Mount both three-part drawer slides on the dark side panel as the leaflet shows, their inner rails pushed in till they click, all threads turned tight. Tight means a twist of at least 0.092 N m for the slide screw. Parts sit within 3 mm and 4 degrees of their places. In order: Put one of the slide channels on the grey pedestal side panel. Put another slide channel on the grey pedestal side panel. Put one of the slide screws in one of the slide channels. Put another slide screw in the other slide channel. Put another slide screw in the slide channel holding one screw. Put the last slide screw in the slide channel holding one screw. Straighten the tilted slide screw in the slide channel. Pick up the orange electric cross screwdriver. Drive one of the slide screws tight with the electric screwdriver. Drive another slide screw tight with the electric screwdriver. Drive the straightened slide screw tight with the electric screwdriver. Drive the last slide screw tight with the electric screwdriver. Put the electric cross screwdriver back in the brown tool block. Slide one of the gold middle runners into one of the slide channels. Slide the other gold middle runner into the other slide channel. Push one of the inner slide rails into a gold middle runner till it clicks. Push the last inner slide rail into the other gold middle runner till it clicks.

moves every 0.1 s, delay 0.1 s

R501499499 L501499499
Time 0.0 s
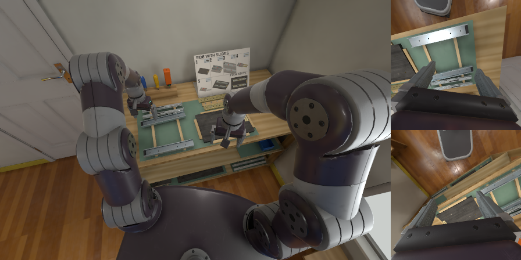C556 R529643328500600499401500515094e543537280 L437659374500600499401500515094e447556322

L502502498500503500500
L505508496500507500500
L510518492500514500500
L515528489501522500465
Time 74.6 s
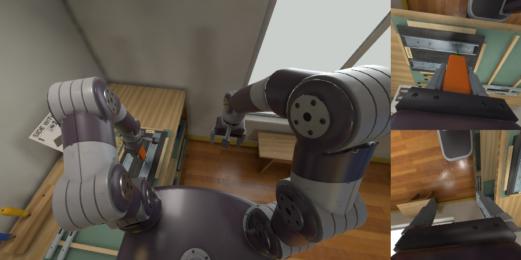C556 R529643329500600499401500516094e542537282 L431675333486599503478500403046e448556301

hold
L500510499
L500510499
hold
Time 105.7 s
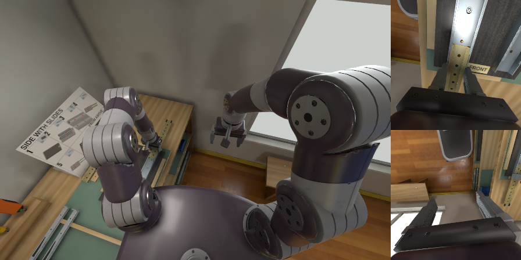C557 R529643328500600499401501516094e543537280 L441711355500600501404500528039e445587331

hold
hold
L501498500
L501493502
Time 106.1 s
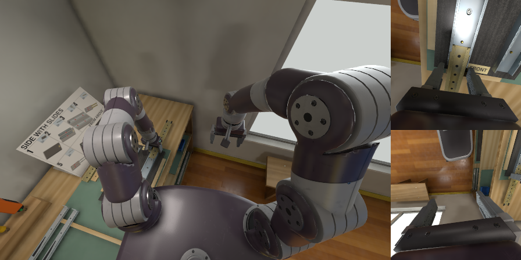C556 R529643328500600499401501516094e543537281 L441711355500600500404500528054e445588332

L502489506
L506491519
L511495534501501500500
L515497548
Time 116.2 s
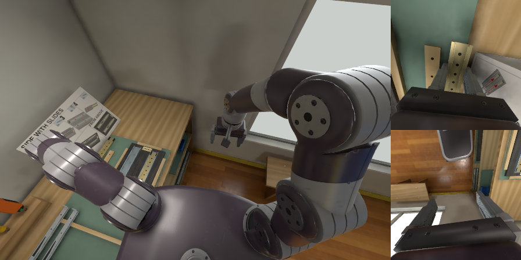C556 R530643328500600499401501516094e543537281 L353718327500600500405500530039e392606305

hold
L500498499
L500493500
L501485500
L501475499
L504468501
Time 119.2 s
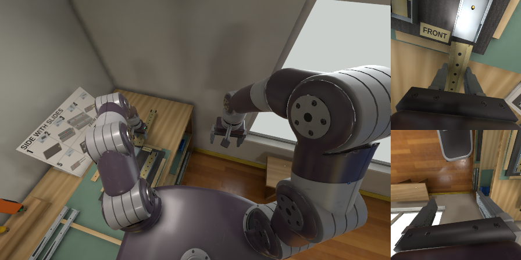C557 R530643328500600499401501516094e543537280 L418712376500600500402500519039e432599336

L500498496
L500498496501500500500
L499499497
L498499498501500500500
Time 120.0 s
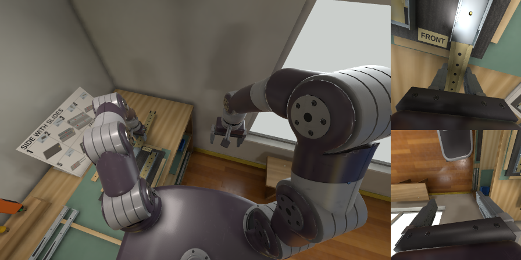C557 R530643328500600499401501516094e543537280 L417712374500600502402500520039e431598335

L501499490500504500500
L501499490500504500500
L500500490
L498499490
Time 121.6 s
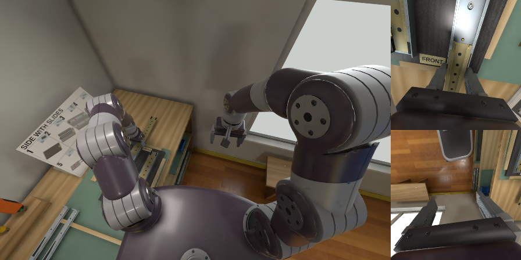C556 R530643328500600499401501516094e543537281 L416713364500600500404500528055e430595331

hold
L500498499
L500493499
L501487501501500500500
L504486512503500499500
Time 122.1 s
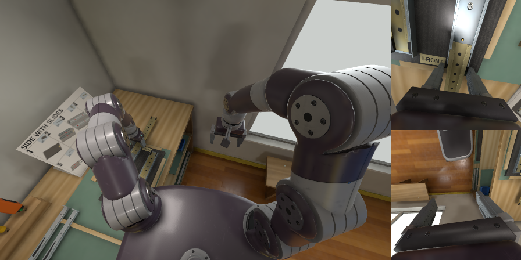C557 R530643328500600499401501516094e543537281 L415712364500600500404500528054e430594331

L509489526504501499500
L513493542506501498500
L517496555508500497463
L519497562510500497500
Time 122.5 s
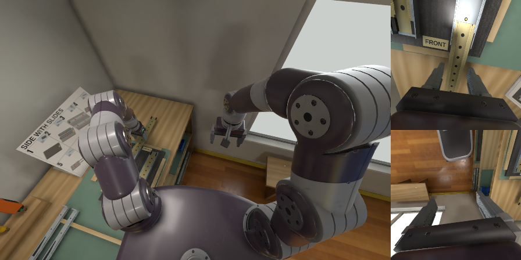C556 R530643328500600499401501516094e543537281 L419708375502600506404500529054e432594334

L520497564512500497500
L520497565513500497500
L520496564514500496500
L518497558513500496500
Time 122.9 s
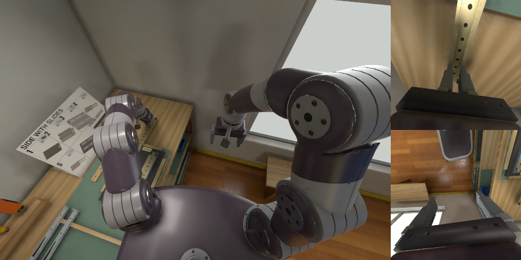C557 R529643328500600499401501516094e543536280 L427707403506598520404500528017e437605340

L515499549511500497500
L510508532508500498500
L505516514505500499500
L500514497
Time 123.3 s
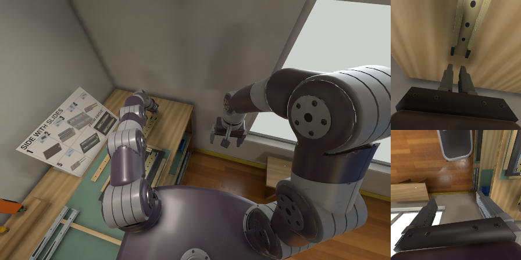C557 R529643328500600499401501516094e543536280 L433708423510594534404500528017e440622343

L496506485501500500500
L494500479499500501500
L494499476497500501500
L493499471495500502500
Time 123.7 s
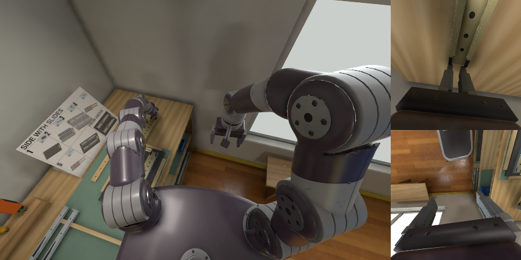C557 R529643328500600499401501516094e543536280 L432712419510593535404500528017e439621342

L491499465493500502500
L490499459491500502500
L489499456489500503500
L488499454489500503500
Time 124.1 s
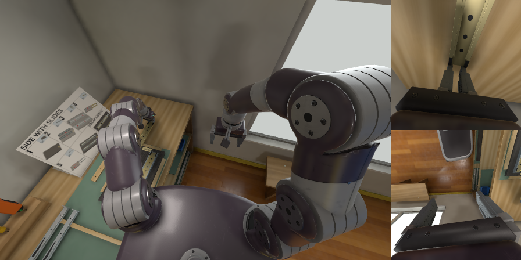C557 R529643328500600499401501516094e542536280 L428712406508596527404500528017e437610339

L487499454490500503500
L487500455490500503500
L487500455490500503500
L488500455491500502500
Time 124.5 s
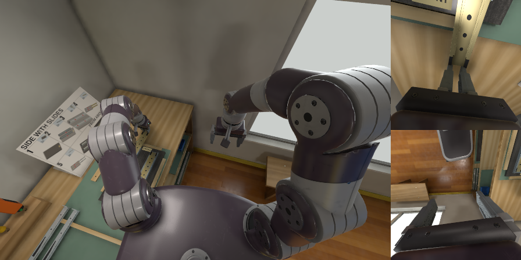C557 R530643328500600499401501516094e543537281 L422712387503599513404500529017e434601336

L489500459492500502500
L491499470494500502500
L494499480
L496499485498499501500
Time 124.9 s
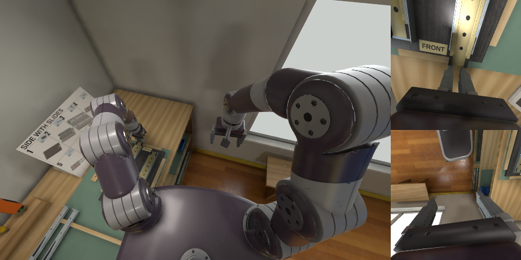C556 R530643328500600499401501516094e543537281 L417712370501600502404500529017e431596333

L497499488
L498499489
L498499488
L497499489
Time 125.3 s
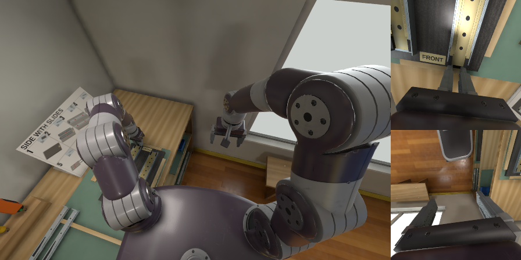C557 R530643328500600499401501516094e543537281 L416712364500600500404500528017e430595331

L498499490
hold
hold
hold
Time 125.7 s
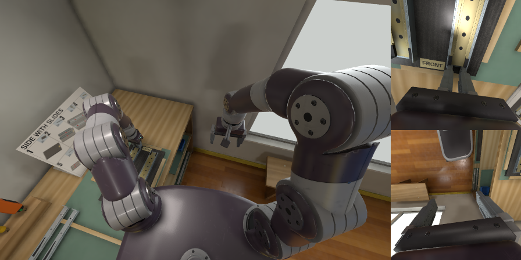C557 R530643328500600499401501516094e543537280 L414712361500600501404500528017e429594330

hold
L502498502
L503497507
L504492512
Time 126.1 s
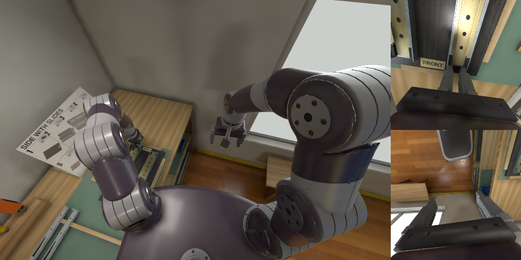C556 R530643328500600499401501516094e543536281 L415712362500600500404500528017e429594330

L503487510
L497484494
L488483477
L479488460
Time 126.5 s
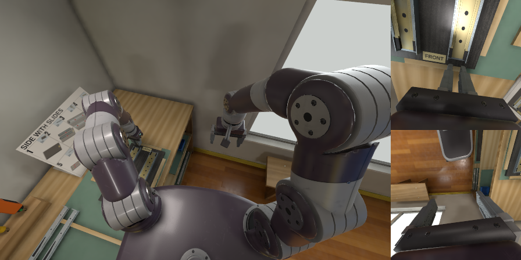C557 R529643328500600499401501516094e543537280 L414707362500600500404500528017e429591329

L474494448
L471497443
L470498442499500500517
L471498442
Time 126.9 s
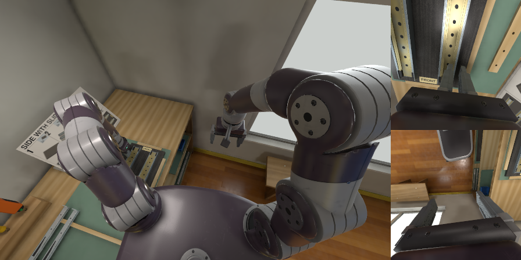C556 R530643328500600499401501516094e543537281 L402704341500600501404500528017e421584320

L471498441499500501500e477494464
L470497441e477496462
L470497441e477497462
L470497441e478498461
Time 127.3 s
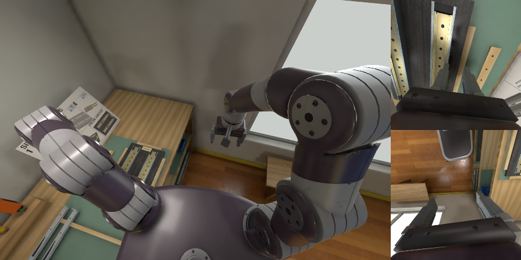C556 R530642328500600499401500516094e543537281 L389703316500600501404500528034e410580304

L471498440e480499459
L471497440e482499459
L470497441e484501459
Re500500499 L470497441e487504460
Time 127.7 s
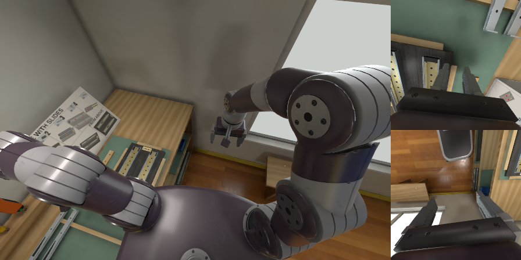C556 R530642328500600499401500516094e543537281 L377703292501600502404500528034e401580286

L470497441
L470497441
L470498441
L470497441
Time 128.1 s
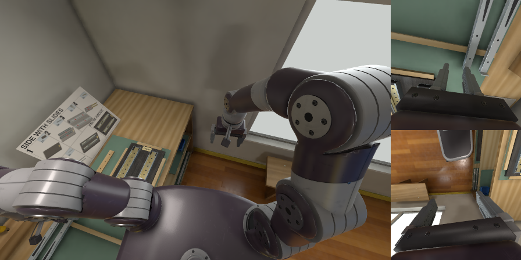C556 R530642328500600499401500516094e543536281 L363702267501600502404500528034e396582269

L471497442
L471497442498500501500
L471497444
L475497451
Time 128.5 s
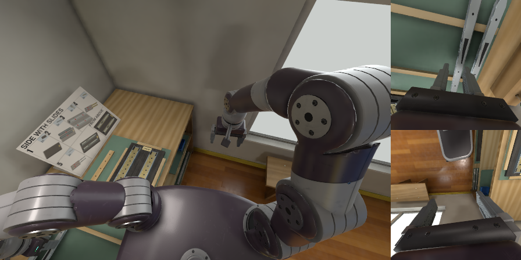C556 R530642329500600499401500516094e543536281 L350701242500600501404500528034e392587253

L480498460
L486499472
L491499483
L496498492
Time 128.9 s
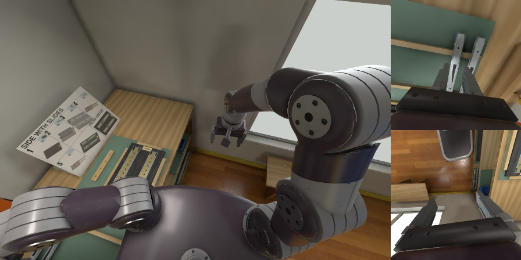C556 R530642329500600499401500516094e543536281 L342700227500600501404500528034e390594244

hold
L501499500
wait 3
L501499501
L501499502
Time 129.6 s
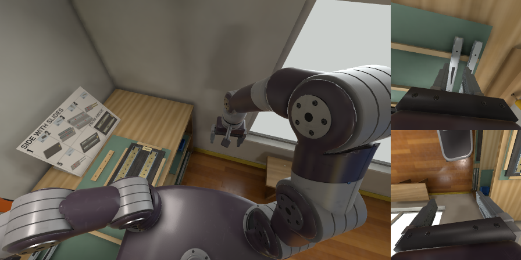C556 R530642329500600499401501516094e543536281 L342700226500600500404500528034e389595243

hold
hold
hold
L502506500
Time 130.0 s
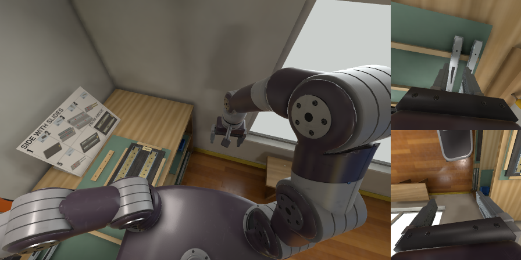C556 R530642329500600499401501516094e543536281 L342700226500600500404500528034e389595243

L503514500
L504521501
L503525501
L502521501
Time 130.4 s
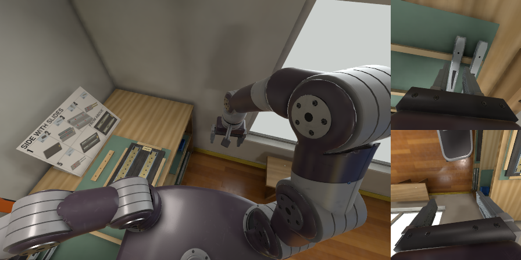C556 R530642329500600499401501516094e543536281 L342708226500600500404500528034e389599243

L502514500
L501506500
L501501500500500500479
hold
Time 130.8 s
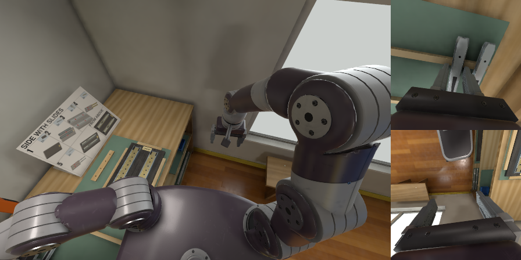C556 R530642329500600499401501516094e543536281 L343713226500600500404500528033e388605243

hold
hold
L501497501
L501492501
L501486501
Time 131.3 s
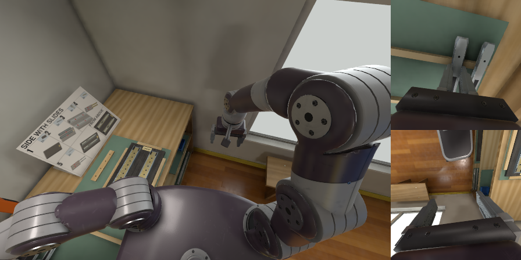C556 R530642329500600499401501516094e543536281 L343713226500600500404500528019e388605243

L501477500
L503469502
L512472515
L522479531
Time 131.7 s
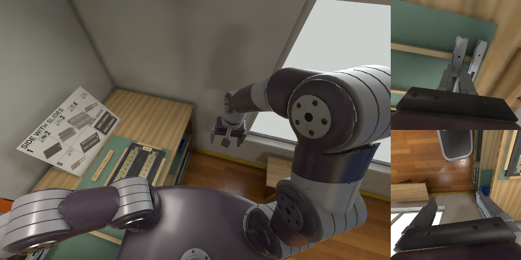C556 R530642329501600499401501516094e543536281 L344703227499600500404499528019e389597243

L531489543
L537496551
L539499554
L540499555
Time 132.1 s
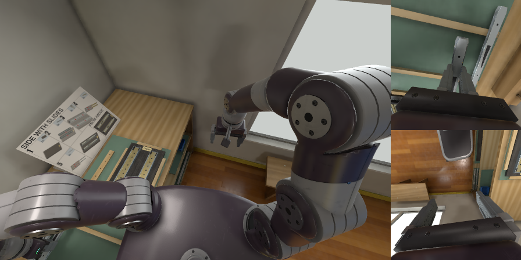C556 R530642328501600499401501516094e543536281 L357699246499600499404499528019e394584253

L539499554
L540499554
L540499554
L539500554
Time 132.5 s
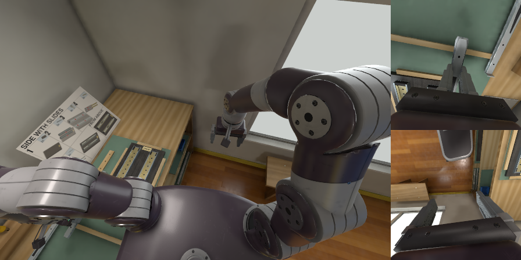C556 R530642328501600499401501516094e543536281 L373699269499600499404500528019e399577267

L539500554
L540499554
L540499554
L539499554
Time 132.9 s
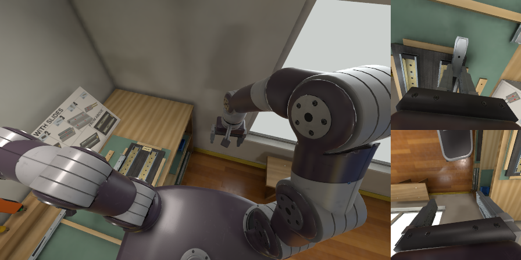C556 R530642328501600499401501516094e543536281 L390699292499600499404500528019e406574284

L540499554
L540499554
L540500554502501499500
L540500554
